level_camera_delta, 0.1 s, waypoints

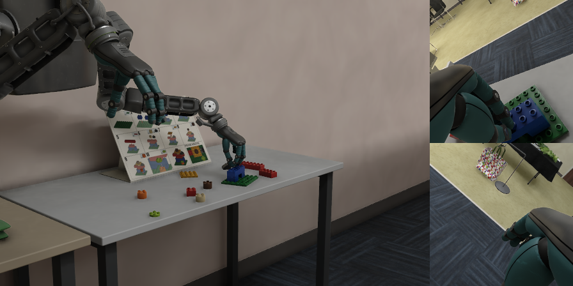R -151 171 1105, 0 100 0, 86 0 -52, 96, tips 15 -12 123, 21 106 124, 4 106 125, -13 107 122. L 67 506 2085, 1 100 0, -91 1 41, 0, tips 14 -41 124, 23 -48 123, 6 -50 124, -10 -42 60. Base. Camera 1308, 0 20 98, 100 0 0

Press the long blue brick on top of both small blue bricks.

R498500499500500500500 L498496500501500502500t501496499i501496502m500499501r500500500 B500500500
